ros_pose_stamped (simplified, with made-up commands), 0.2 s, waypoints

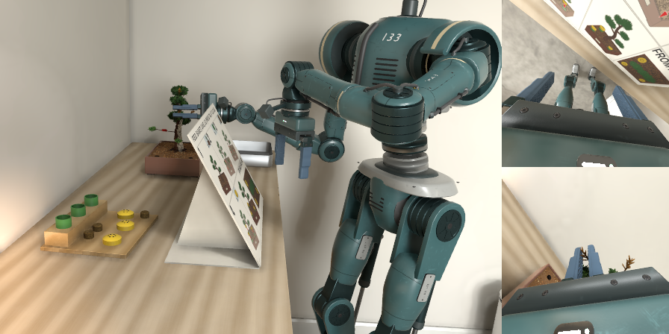R 504 -425 1069, 97 -23 0, -7 -29 95, 12. L 361 58 1019, 0 0 -100, 0 -100 0, 110. Base. Camera 895 1039 1317, -39 -88 -26, -92 39 5
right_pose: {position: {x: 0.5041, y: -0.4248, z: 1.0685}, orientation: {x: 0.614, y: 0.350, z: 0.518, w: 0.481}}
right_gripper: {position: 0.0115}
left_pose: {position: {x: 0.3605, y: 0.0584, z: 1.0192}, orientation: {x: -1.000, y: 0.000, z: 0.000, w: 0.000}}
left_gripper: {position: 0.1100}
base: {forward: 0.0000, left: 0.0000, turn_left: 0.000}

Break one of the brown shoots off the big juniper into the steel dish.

right_pose: {position: {x: 0.4904, y: -0.4125, z: 1.0679}, orientation: {x: 0.633, y: 0.342, z: 0.520, w: 0.460}}
right_gripper: {position: 0.0000}
left_pose: {position: {x: 0.3605, y: 0.0586, z: 1.0192}, orientation: {x: -1.000, y: 0.000, z: 0.000, w: 0.000}}
